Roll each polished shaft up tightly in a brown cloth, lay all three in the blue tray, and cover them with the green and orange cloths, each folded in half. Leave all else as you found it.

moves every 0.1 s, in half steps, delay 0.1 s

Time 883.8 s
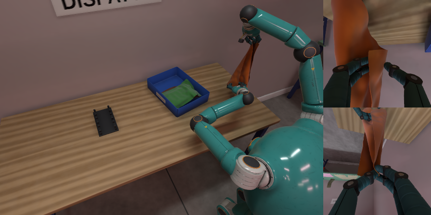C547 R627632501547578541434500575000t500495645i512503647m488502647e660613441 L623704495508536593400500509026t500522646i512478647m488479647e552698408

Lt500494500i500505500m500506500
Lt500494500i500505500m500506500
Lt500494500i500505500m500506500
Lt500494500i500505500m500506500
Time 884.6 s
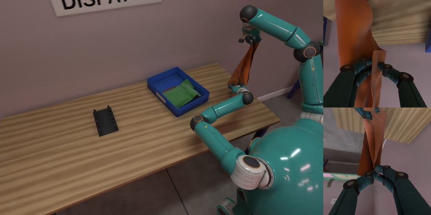C547 R627632501547578541434500575000t500495645i512503647m488502647e660613441 L623704496508536593400500509000t500508646i512490647m488492647e552698409

Lt500494500i500506500m500507499
Li500506500
Lt500497498i500507499m500505498
Lt500494497i500503498m500506497
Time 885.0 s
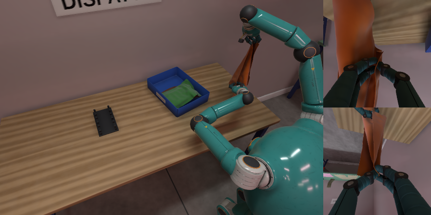C547 R627632501547578541434500575000t500495645i512503647m488502647e660613441 L623704496508536593400500509000t500506648i512493648m488494649e552698409

Lt500489495i500507497m500510496
Lt500484493i500510495m500513494
Lt500482491i500512494m500515493
hold
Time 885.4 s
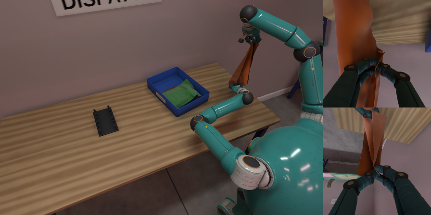C547 R627632501547578541434500575000t500495645i512503647m488502647e660613441 L623704496508536593400500509000t500506647i512493647m488495648e552698409

hold
hold
hold
hold
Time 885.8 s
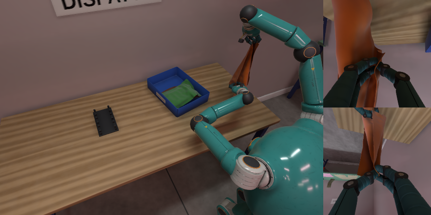C547 R627632501547578541434500575000t500495645i512503647m488502647e660613441 L623704496508536593400500509000t500505647i512494647m488495648e552698409

hold
hold
hold
hold
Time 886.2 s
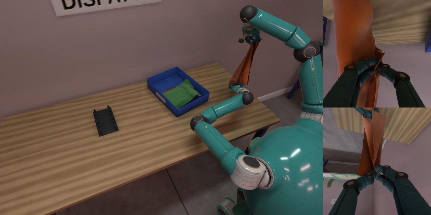C547 R627632501547578541434500575000t500495645i512503647m488502647e660613441 L623704496508536593400500509000t500505647i512494647m488495648e552698409

hold
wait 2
R502502501502500501500 L495498496499500502500
R503502500 L492496491496502505500
R504500498502498504500e519498509 L489494488496504505500
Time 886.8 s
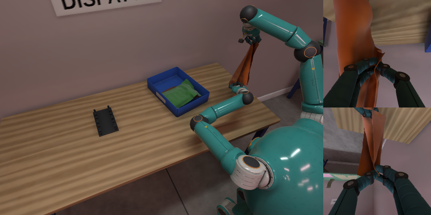C547 R627632501547578542434499575000t500495645i512503647m488502647e660612442 L622704495508537593400499509000t500505647i512494647m488495648e552698408

R504502498502496504500e523500513 L488494487496504505500
R506504500502498504500e523500513 L485492487495504506500e481478494
R503502500503498505500e523500513 L485490484493504508500
R503502500503496505500e525500511 L483488483493504508500
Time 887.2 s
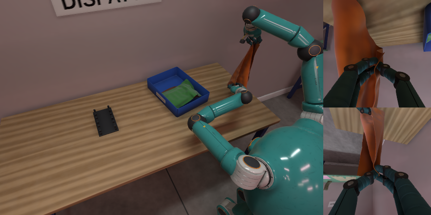C547 R628632501543579544433495574000t500495645i512503647m488502647e666612444 L619702492509541591401495512000t500505647i512494647m488495648e547693407

R504506501503496505500 L480490483491504508500
R506506500503496505500e528502511 L479488481491506508500
R506504500503496505500 L480486480492506509500
R506506502503496505500e528504514 L479486479491506511500
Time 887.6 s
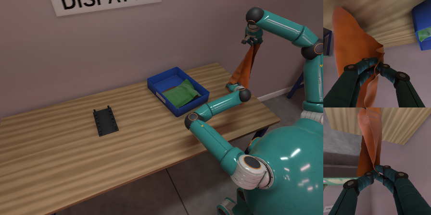C547 R629634501539579547431491572000t500495645i512503647m488502647e672612446 L615700487510547588402490517000t500505647i512494647m488495648e543689405

R504504501505496507500 L476484479488506511500
R506506500503496508500 L476482479488506511500
R506508500503494508500e532506512 L477484477488506511500
R506508500505494510500e532510515 L476482479488508511500
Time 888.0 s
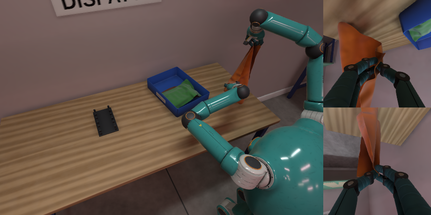C547 R630635501532579551429485568000t500495645i512503647m488502647e678613449 L609696482509555583404483522000t500505647i512494647m488495648e538682402

R506508502505494510500e531508514 L475480480488508511500
R507506501505494507500e530506511 L475478480489508512500
R506508500503496508500 L476476482489508512500
R506510500501498511500 L476478482487508512500
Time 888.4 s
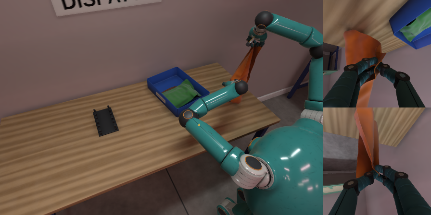C547 R631637501525579555427478565000t500495645i512503647m488502647e685615451 L604692478509563577407477530000t500505647i512494647m488495648e535676399

R506508500498500511500 L475476483487508512500i500512495
R506508500497502513500 L475474483488508514500
R504510501495502514500 L475474483488508514500
R506512500495500514500 L475472483487508512500
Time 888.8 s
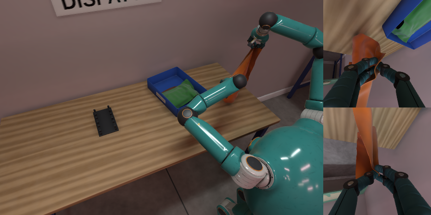C547 R632638501518583554430472566000t500495645i512503647m488502647e690616453 L598687474507570571412471537000t500505647i512494647m488495648e533669396

R506512500497500513500e525516514 L476470484485508514500e498460490
R506510500497502513500e522520517 L476470484485508514500
R506510500497502513500e524518516 L478470486488508514500
R506512500497502513500e525518514 L478468486488508514500
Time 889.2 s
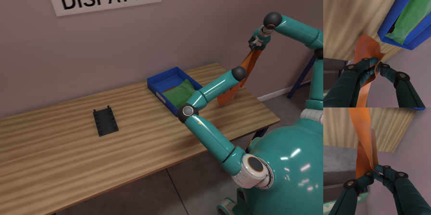C547 R633641501510585551434467567000t500495645i512503647m488502647e695620456 L593680471503577563418466546000t500505647i512494647m488495648e533662394

R506512500495502514500e525518514 L479470487487508512500
R506512500495500514500e523520513 L481472488487508512500
R504512501497500513500e522520511 L484470488488508514500
R504514501495502512500e518520513 L484472488488508514500
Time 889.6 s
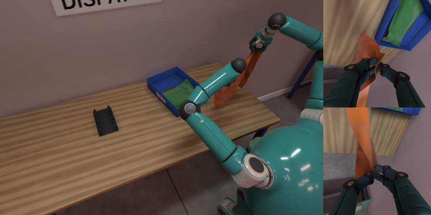C547 R634643501502587549437463569000t500495645i512503647m488502647e699622458 L589675468500583556423464553000t500505647i512494647m488495648e534657394

R504512501495502512500e518518513 L484470491488506514500
R503512503494500510500e516518512 L485474492487506512500
R503514503492500509500e514520512 L487476494488508511500
R503514503492500509500e513516509 L488476495489508512500
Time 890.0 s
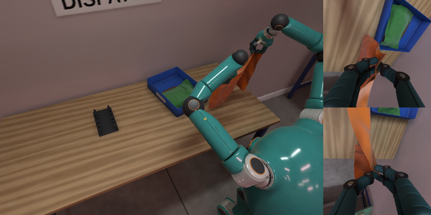C547 R635647502495589545441461571000t500495645i512503647m488502647e703628461 L585668466494588548431462561000t500505647i512494647m488495648e537650394

R503512503492500509500 L488476495489506512500e517468496
R503512503492500509500 L490476496489506512500e517466493
R503514503492500509500 L487478497491506511500e517466493
R503512503492500509500 L491478498491506511500e518470495
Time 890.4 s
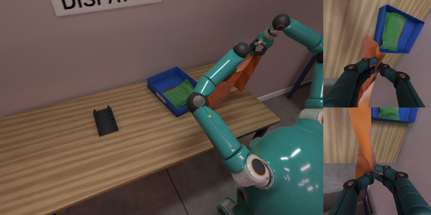C547 R635649502489591540444461573000t500495645i512503647m488502647e706630462 L583663465489590541437461567000t500505647i512494647m488495648e541643393

R502512501493500508500 L491480498491506511500e518472495
R502512501493500508500 L493482499492506509500e517476496
R503512503495500506500 L493482499493504508500e517476496
R502512504495500506500 L493484499492504506500e517478496
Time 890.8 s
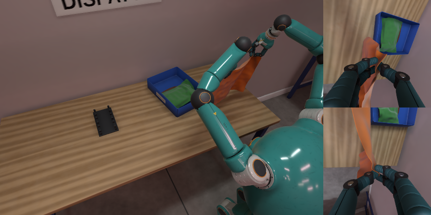C547 R636652502484592536446462575000t500495645i512503647m488502647e708632463 L581660464484592537442461572000t500505647i512494647m488495648e544639392

R500510503495500506500 L493484499493504508500e518478497
R502508501496502505500 L494486500495504506500e517480496
R502508501496502505500 L497488500495504506500e515482495
R500506500496500505500 L497490500496504505500e514482496
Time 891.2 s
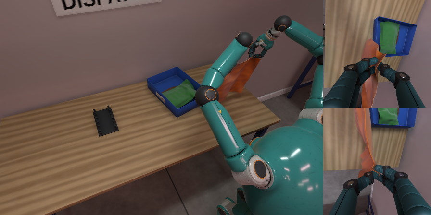C547 R636654503481593532448462577000t500495645i512503647m488502647e710634463 L579657464481593532447463576000t500505647i512494647m488495648e549633391

R500506500 L497492500496502505500e511486496
R500504500499500502500 L497496500e507492498
hold
hold
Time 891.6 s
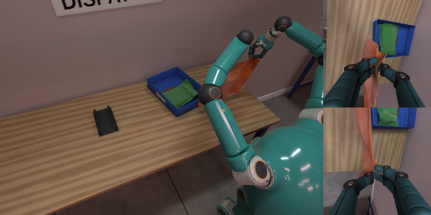C547 R636655503479593531448463577000t500495645i512502647m488502647e711634463 L579656464479593531448463577000t500505647i512494647m488495648e550631391

hold
hold
hold
hold
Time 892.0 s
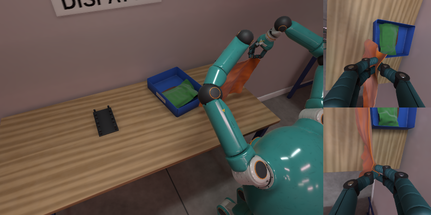C547 R636655503479593531448463577000t500495645i512502647m488502647e711634463 L579655464479593531448463577000t500505647i512494647m488495648e550631391

hold
hold
hold
hold
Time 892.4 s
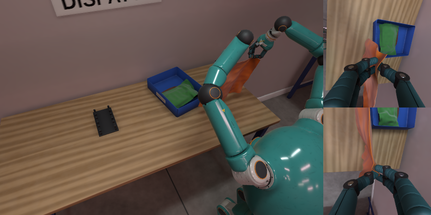C547 R636655503479593531448463577000t500495645i512502647m488502647e711634463 L579655464479593531448463577000t500505647i512494647m488495648e550631391

hold
hold
hold
hold
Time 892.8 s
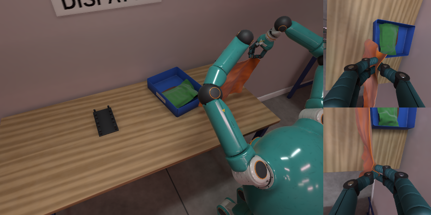C547 R636655503479593531448463577000t500495645i512502647m488502647e711634463 L579655464479593531448463577000t500505647i512494647m488495648e550631391

R499502502500498500500 L499502502
R499504504501496498500 L497504503
R498508506500494497500 L495508506
R496510507500492497500 L495510506
R495512509500492497500 L493512508498500499500
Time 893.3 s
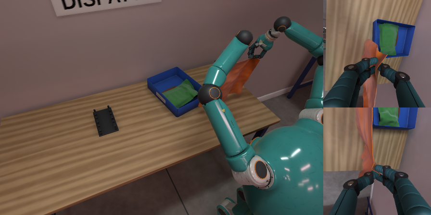C547 R636656504479593531445463575000t500495645i512502647m488502647e711635464 L578657465479593531448463577000t500505647i512494647m488495648e550632391

R495512509503490497500 L493512508
R494514510503488497500 L494514510
R494516510501488496500 L494516510
R492518512501488496500 L491518511
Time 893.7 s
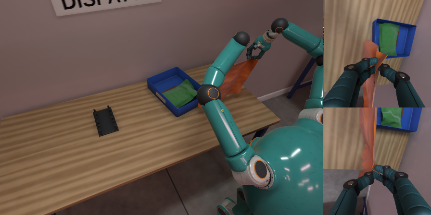C547 R634659506479593530439464570000t500495645i512502646m488502647e710636465 L577660467480593530448464577000t500505647i512494647m488495648e549634392

R492520512502488494500 L491520511498500499500
R494522513502488494500 L489522512
R492524515501486496500 L490526515
R490528518501486496500 L488528516498500499500
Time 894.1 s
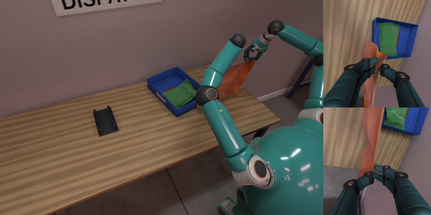C547 R633663509480593530431465563000t500495645i512502646m488502647e708637467 L575664470480594529447465577000t500505647i512494647m488495648e548637394

R488530519500486494500 L487528518
R487532521500486494500 L486532519497500497500
R487534518501486493500 L487534518497500497500
R492534512498486493500 L492534512497502497500
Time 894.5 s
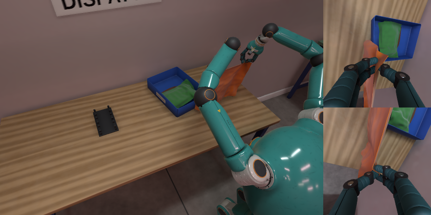C547 R630670513481594528423468556000t500495645i512502646m488503647e705639469 L572671474482594527447467578000t500505647i512494647m488495648e547641396

R499534504497490495500 L497534503496500499500
R507532492498494496500e508504499 L504532493494500498500
R512532484495498496500 L510532485495500496500
R516530479494500498500 L513530479495500496500
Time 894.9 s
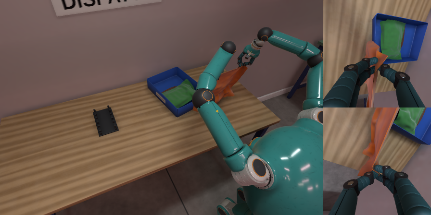C547 R630677513483595525419472551000t500495645i512502646m488503647e705641469 L572677474483595525447470579000t500505647i512494647m488495648e546643397

R517532478495500496500 L514530478495500496500
R516530479497500497500 L514530478
R514528481497500497500 L514528478497500497500
R514526481497500497500 L513524479496500499500
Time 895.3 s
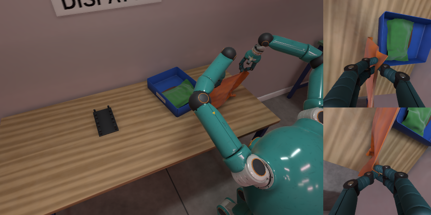C547 R633684508485596522418476552000t500496645i512502646m488503647e710643469 L575685469485596522446473580000t500505647i512494647m488495648e542646395

R514526481496500499500 L512526481496500499500
R513524479496500499500 L512524481497500497500
R512522481497500497500 L512522481497500497500
R512522484497500497500 L513520482497500497500
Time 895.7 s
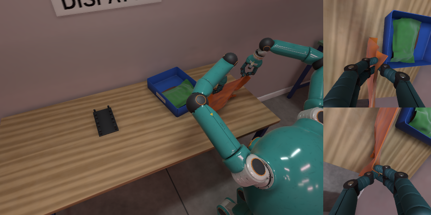C547 R636689504486597520418478553000t500496645i512502646m488503647e713645469 L578690465487597520446476581000t500505647i512494647m488495648e540648395

R512520484 L512520484
R512518484498500499500 L510518485498500499500
R512516484498500499500 L510516485497500497500
R510514485497500497500 L509514487
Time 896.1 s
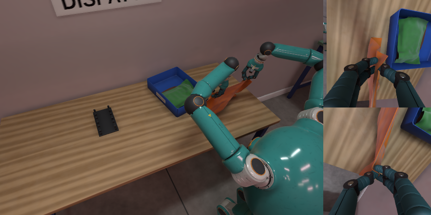C547 R638694500488598518418480553000t500496645i512502646m488503647e717646468 L581694461488598518445478581000t500505647i512494647m488495648e538650394

R508512488 L508512488
R506510490 L506510490497500500500
R507508492 L505508491
hold
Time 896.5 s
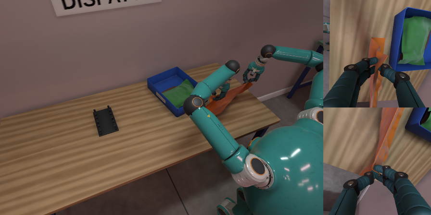C547 R640696497489598517417481553000t500496645i512502646m488503647e718647467 L582697458489598517445480581000t500505647i512494647m488495648e538651394

hold
hold
hold
hold
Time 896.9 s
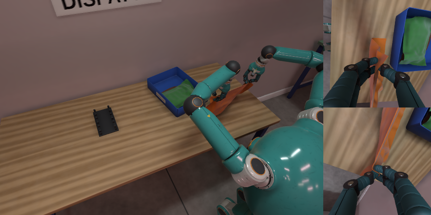C547 R640696497489598517417481553000t500496645i512502646m488503647e718647467 L583697458489598516445480581000t500505647i512494647m488495648e538651394

hold
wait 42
Re501518508
Re499528513
R500502500e499528513
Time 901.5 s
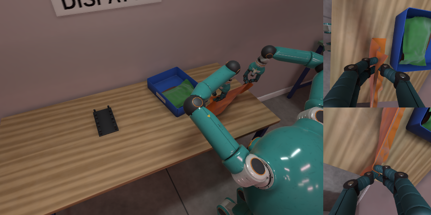C547 R640696497489598517417481553000t500496645i512502646m488503647e718649468 L583697458489598516445480581000t500505647i512494647m488495648e538651394

Re498526511
Re498526511
Re495526512
Re496524510
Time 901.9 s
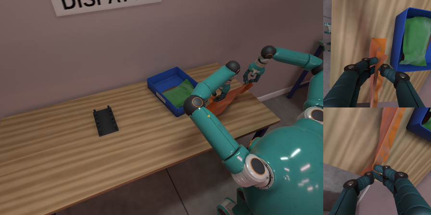C547 R640696497489598517418481553000t500496645i512502646m488503647e718656471 L583697458489598517445480581000t500505647i512494647m488495648e538651394

Re494532513
Re491530513
Re491532513
R500500500e489528512
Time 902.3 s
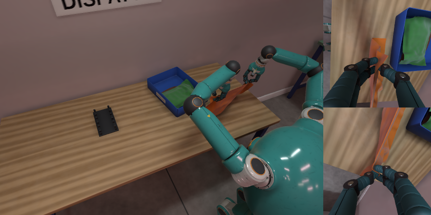C547 R640696497489598517417481553000t500496645i512502646m488503647e717663474 L583697458489598517445480581000t500505647i512494647m488495648e538651394

Re492532512
R503504497 L501504496
R504510493497500500500 L505508491498500499500
R508510488497502500500 L508510488
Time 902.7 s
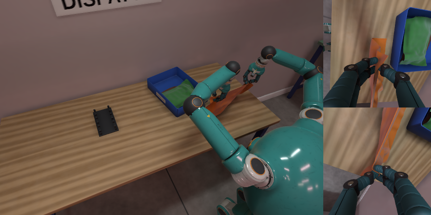C547 R641697496489598516418482554000t500496645i512502646m488503647e716667475 L583698457489598516445481581000t500505647i512494647m488495648e538651394

R509514487498502499500 L509516487498500499500
R510518485497502497500 L510518485498500499500
R513520482496504499500 L510520482497500497500
R514522481496504499500 L512522481497500497500
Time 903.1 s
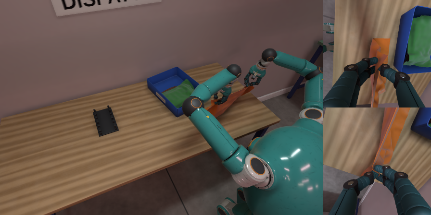C547 R643701493490598515419483556000t500496645i512502646m488503647e719667474 L585702454490598515445482582000t500505647i512494647m488495648e536653394

R514524478497504497500 L514524478497500497500
R516526476497504497500 L516526476496500499500
R517526475496504499500 L517528475496500499500
R518528473494504498500e523492486 L520528475495500496500
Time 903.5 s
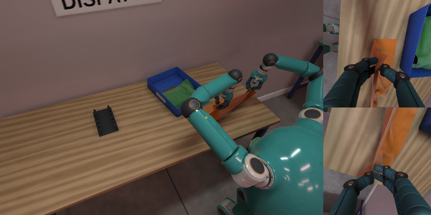C547 R647707488492599513420486559000t500496645i512502646m488503647e723667472 L589707449491599512445485582000t500505647i512494647m488495648e535655394

R518530473494504498500 L518528473495500496500
R519530472496504499500 L517530472495500496500e499508502
R519532472496504499500 L518530473
R521532470494506498500 L519532472497500497500
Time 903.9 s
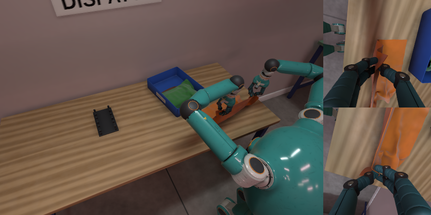C547 R651713482493599510422489561000t500496645i512502646m488503647e728666469 L593714443494599510444488582000t500505647i512494647m488495648e534657394

R521532470494508498500 L521534470494500498500
R521530470496508499500 L521532470494500498500
R521530470496508499500 L521530470497500497500
R521530470497510497500 L519530472497500497500
